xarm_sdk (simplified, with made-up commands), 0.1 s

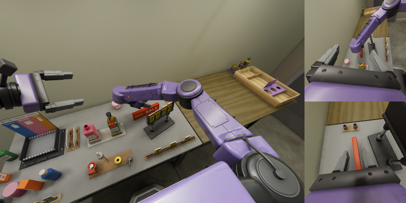R 579 -178 967, 8 -69 -72, -99 -11 0, 40. L 485 106 1280, 33 -84 -44, -90 -14 -41, 94. Base. Camera 122 -29 1555, 60 -24 -76, -37 -93 0
right.set_servo_cartesian([579.3, -178.2, 966.9, 179.8, -43.9, -83.4])
right.set_gripper_position(360)
left.set_servo_cartesian([485.3, 106.3, 1280.0, -136.7, -53.2, -118.2])
left.set_gripper_position(850)
base.move(0.0, 0.0, 0.0)

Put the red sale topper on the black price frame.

right.set_servo_cartesian([579.5, -180.0, 963.3, 179.8, -43.8, -83.4])
left.set_servo_cartesian([485.5, 106.4, 1279.9, -136.9, -53.3, -118.0])
base.move(-0.1, 0.0, 0.0)
